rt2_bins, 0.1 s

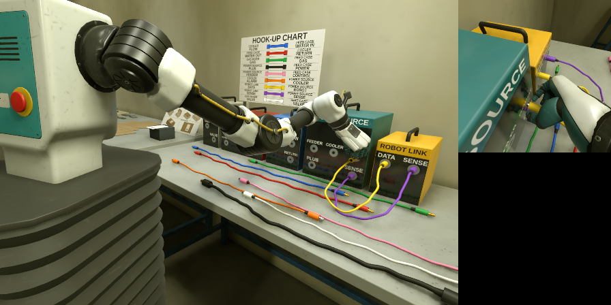R 601 -623 131, 57 -3 -82, -34 -92 -20, 13, tips 15 27 124, 15 66 125, 7 44 74, -10 40 66, -22 39 59. Base. Camera -379 -506 377, 90 32 -28, 34 -94 3

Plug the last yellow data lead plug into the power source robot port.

0 124 130 126 128 128 126 222 128 128 128 128 128 128 128 128 128 128 128 128 128 128 128 128 128 128
